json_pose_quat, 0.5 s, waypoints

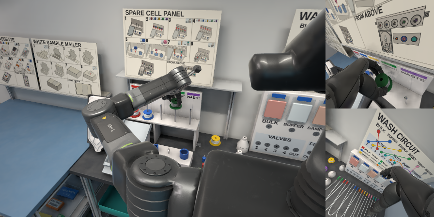R 449 -228 1345, 0 0 -100, 100 0 0, 96, tips 15 -12 123, 21 106 124, 4 106 125, -13 107 122, -28 104 102. L 598 352 1079, 29 -12 -95, -59 -80 -8, 36, tips 15 -18 124, 25 -69 125, 6 -69 125, -10 -43 56, -22 -41 51. Base. Camera -209 125 1567, 80 28 -53, 32 -95 -2
{"right": {"position": [0.449, -0.228, 1.345], "rotation": [0.002, -0.707, -0.707, 0.001], "gripper": 0.096, "thumb": [0.015, -0.012, 0.123], "index": [0.021, 0.106, 0.124], "middle": [0.004, 0.106, 0.125], "ring": [-0.013, 0.107, 0.122], "little": [-0.028, 0.104, 0.102]}, "left": {"position": [0.598, 0.352, 1.079], "rotation": [0.012, 0.936, -0.313, 0.161], "gripper": 0.036, "thumb": [0.015, -0.018, 0.124], "index": [0.025, -0.069, 0.125], "middle": [0.006, -0.069, 0.125], "ring": [-0.010, -0.043, 0.056], "little": [-0.022, -0.041, 0.051]}, "base": [0.000, 0.000, 0.000]}

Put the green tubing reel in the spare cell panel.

{"right": {"rotation": [0.001, -0.707, -0.707, 0.000]}, "left": {"position": [0.598, 0.352, 1.027], "gripper": 0.022, "thumb": [0.017, -0.042, 0.119], "index": [0.023, -0.058, 0.122], "middle": [0.006, -0.057, 0.121], "little": [-0.021, -0.041, 0.051]}}
